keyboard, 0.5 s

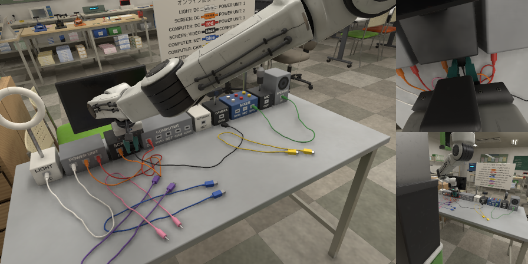R -283 522 758, -10 98 18, 88 0 47, 19. Base. Camera 1371, -4 53 85, 100 7 0

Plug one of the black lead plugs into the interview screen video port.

> d1 s2 z12
